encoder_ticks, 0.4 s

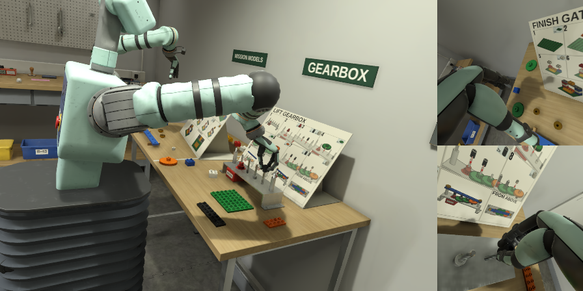R joints 108 52 -101 102 -142 98 -93, 556 -168 112, 0 0 -100, 76 -65 0, 6, tips 13 29 105, 21 44 105, 5 51 105. L joints 85 107 -50 112 124 -127 123, 424 469 323, 0 0 -100, -57 -82 0, 81, tips 13 10 103, 18 -89 104, 3 -90 105. Torso joints 229. Base. Camera -64 -907 466, 47 83 -30, 88 -46 13
3276,2637,900,3212,432,3168,994,6,13,29,105,21,44,105,5,51,105,3012,3271,1481,3321,3457,607,3445,81,13,10,103,18,-89,104,3,-90,105,229,0,0,2048

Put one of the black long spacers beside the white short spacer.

3265,2632,896,3211,424,3162,1007,0,14,43,100,19,38,103,5,43,101,3012,3271,1481,3321,3457,607,3445,81,13,10,103,18,-89,104,3,-90,105,229,0,0,2048
